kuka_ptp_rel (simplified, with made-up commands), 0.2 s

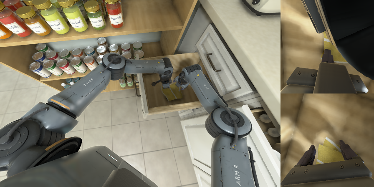R joints 80 -2 -111 39 -59 -4 -26, 676 -63 485, 30 -4 -95, -31 -95 -6, 79. L joints 77 9 -102 57 -58 -2 86, 605 27 468, 14 -18 -97, -79 -62 0, 0. Torso joints 318. Base. Head 31 69. Camera 208 29 1185, 31 19 -93, 52 -85 0

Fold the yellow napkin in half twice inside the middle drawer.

R: PTP_REL {A1 0.59, A2 -0.53, A3 -1.76, A4 0.33, A5 0.33, A6 2.11, A7 -5.66}
R: GRIP(80.4)
L: GRIP(0.5)
